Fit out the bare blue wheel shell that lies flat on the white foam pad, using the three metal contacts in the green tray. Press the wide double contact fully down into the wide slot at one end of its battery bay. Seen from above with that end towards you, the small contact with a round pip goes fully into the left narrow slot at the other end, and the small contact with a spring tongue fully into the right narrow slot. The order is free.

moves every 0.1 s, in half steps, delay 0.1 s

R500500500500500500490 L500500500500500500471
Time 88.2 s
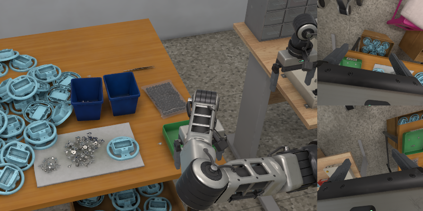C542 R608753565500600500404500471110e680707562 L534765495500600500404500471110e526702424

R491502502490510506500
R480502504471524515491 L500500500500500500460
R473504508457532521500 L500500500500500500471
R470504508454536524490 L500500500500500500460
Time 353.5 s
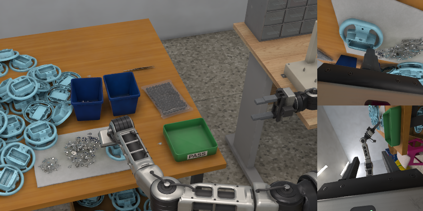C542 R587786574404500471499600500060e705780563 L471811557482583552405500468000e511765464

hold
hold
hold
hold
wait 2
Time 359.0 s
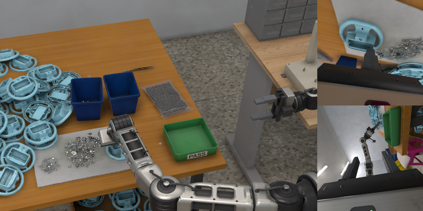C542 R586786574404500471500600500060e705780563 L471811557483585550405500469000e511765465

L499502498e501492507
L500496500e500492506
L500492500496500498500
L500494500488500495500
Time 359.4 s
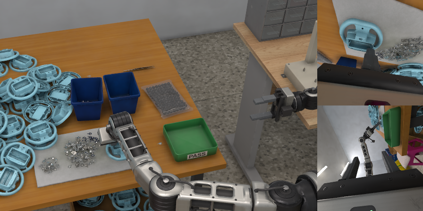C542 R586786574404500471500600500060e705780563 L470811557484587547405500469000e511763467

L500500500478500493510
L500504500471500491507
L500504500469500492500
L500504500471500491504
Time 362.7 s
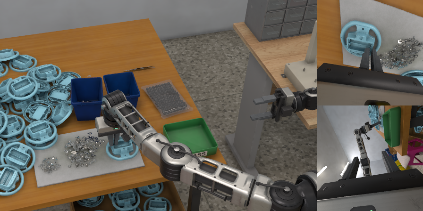C542 R586786574404500471500600500060e705780563 L471812557495598517405500469006e518761492

hold
hold
hold
hold
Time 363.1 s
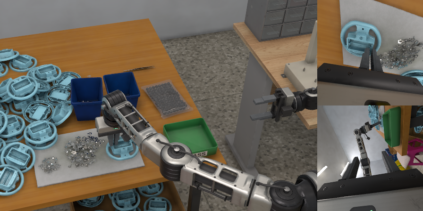C542 R586786574404500471500600500060e705780563 L471812557495598517405500469006e518761492

hold
hold
hold
hold
hold
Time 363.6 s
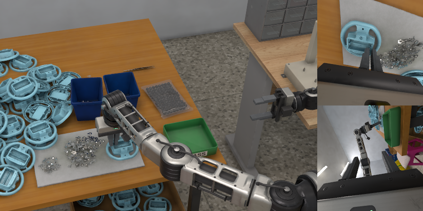C542 R586786574404500471500600500060e705780563 L471812557495598517405500469006e518761492

hold
hold
hold
hold
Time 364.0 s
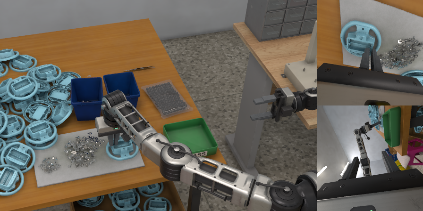C542 R586787574404500471500600500060e705780563 L471812557495598517405500469006e518761492

hold
hold
hold
hold
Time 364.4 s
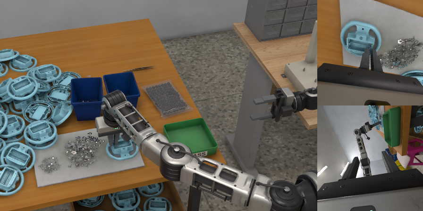C542 R586787574404500471500600500060e705780563 L471812557495598517405500469006e518761492

hold
hold
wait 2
L499496498
L499486498500500500511
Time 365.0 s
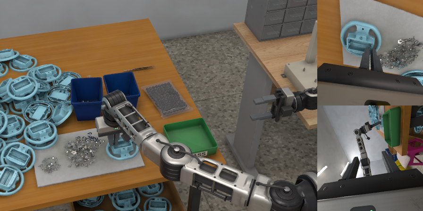C542 R586787574404500471500600500060e705780563 L471812557495598517405500469006e518761492

L500466497504500502500
L502450493511500504527
L504446486518500505500
L505450482525500507527
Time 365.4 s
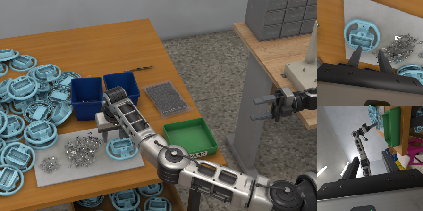C542 R586787574404500471500600500060e705780563 L471804556493597522405500469044e516759487

L506452479528500508500
L507456481525500507500
L506472489517500504500
hold
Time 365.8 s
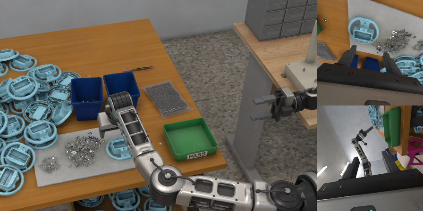C542 R586786574404500471500600500060e705780563 L472794552487591539405499469071e512758469

hold
hold
hold
hold
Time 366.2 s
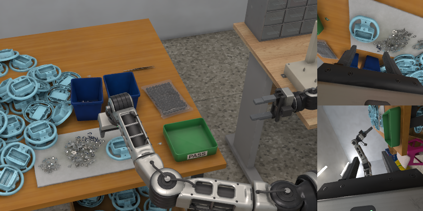C542 R586787574404500471500600500060e705780563 L472794552487591540405500469071e511759467

L500502500
hold
hold
hold
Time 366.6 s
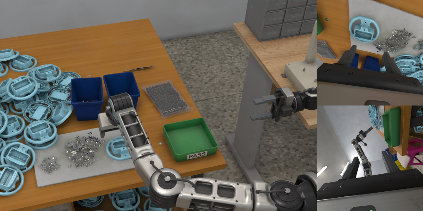C542 R586787574404500471500600500060e705780563 L472794552487591540405500469071e511759467

done
